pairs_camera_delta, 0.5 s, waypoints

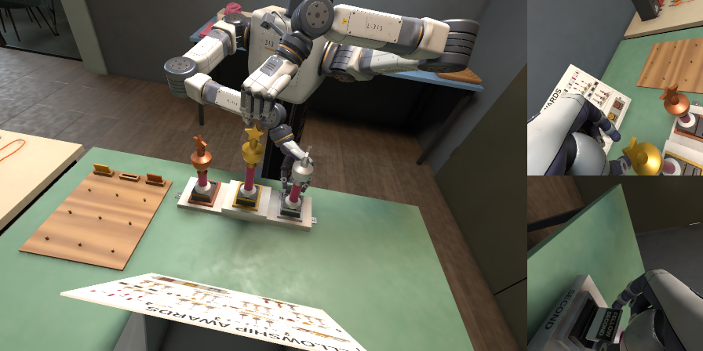R 94 33 779, -18 97 16, 98 18 -2, 26, tips 15 18 124, 15 74 125, 6 45 63, -10 42 56, -22 42 51. L -18 -129 579, -12 71 69, 73 -40 55, 10, tips 15 -29 124, 15 -65 126, 7 -43 74, -9 -40 66, -21 -39 59. Base. Camera 1417, 12 -71 -69

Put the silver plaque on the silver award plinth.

R: position x=+0 y=+7 z=+7 rotation rx=-0.1 ry=+0.0 rz=+0.0 grip=-15 thumb thumb_x=+1 thumb_y=+13 thumb_z=-2 index index_x=+1 index_y=-13 index_z=-2 middle middle_x=+0 middle_y=+0 middle_z=+0 ring ring_x=+0 ring_y=+0 ring_z=+0 little little_x=+1 little_y=-2 little_z=+1 | L: position x=+0 y=+0 z=+0 thumb thumb_x=+0 thumb_y=+0 thumb_z=+0 index index_x=+0 index_y=+0 index_z=+0 middle middle_x=+0 middle_y=+0 middle_z=+0 ring ring_x=+0 ring_y=+0 ring_z=+0 little little_x=+0 little_y=+0 little_z=+0 | base forward=+0 left=-1 turn_left=+0.0
